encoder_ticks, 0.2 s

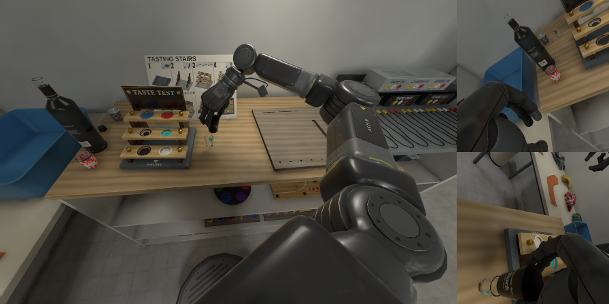R joints 94 62 -82 89 123 -73 -85, 498 -272 151, 33 7 -94, -22 97 0, 41, tips 15 17 124, 24 74 126, 6 74 125, -9 41 57, -21 40 52. L joints 134 81 -105 127 88 -71 34, 400 297 236, 9 -2 -100, -96 26 -9, 26, tips 15 -26 125, 24 -67 126, 6 -67 125, -10 -40 66, -22 -39 59. Torso joints 286. Base. Head -34 46. Camera 80 -46 495, 54 -39 -74, -57 -82 3
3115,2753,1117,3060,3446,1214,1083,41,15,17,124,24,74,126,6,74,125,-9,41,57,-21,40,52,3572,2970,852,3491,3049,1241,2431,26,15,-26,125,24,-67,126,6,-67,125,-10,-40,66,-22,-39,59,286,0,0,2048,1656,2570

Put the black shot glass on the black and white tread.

3175,2708,1088,3110,3384,1295,1282,26,16,33,122,23,66,124,6,67,123,-10,42,57,-21,40,52,3573,2970,853,3490,3051,1240,2431,26,15,-26,125,24,-67,125,6,-67,125,-10,-40,66,-21,-40,59,285,0,0,2048,1657,2570
